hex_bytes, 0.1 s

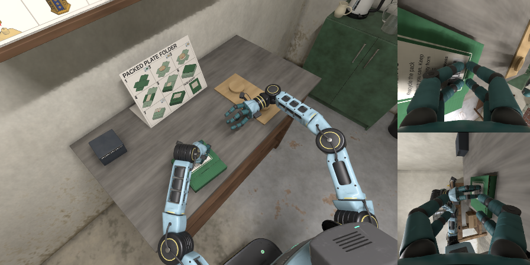R 136 768 582, -85 26 -46, 21 96 16, 50, tips 18 -33 131, 19 33 131, -19 33 132, -19 -33 131. L 17 875 485, 31 83 47, 45 -56 69, 2, tips 19 11 131, 19 -7 129, -19 -7 129, -19 11 131. Base. Camera 1745, 0 83 56, 100 0 0

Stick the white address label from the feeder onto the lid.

7F47FD7F08008008008D2800800800800800800800800800800800800800800800800800800E3D800800800800800800800800800800800800800800800
